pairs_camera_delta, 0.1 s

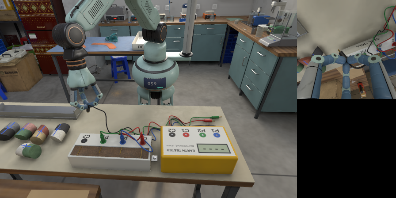R -224 31 634, 9 90 42, 55 31 -77, 6, tips 0 -11 132, 9 5 133, -10 5 133. Base. Camera 516, -3 -83 -56

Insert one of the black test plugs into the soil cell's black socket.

position x=-4 y=+25 z=-33 rotation rx=-13.6 ry=+8.4 rz=-6.3 grip=-6 thumb thumb_x=+0 thumb_y=+1 thumb_z=+0 index index_x=-6 index_y=-1 index_z=-4 middle middle_x=+6 middle_y=-1 middle_z=-4 | base forward=+0 left=+0 turn_left=+0.0
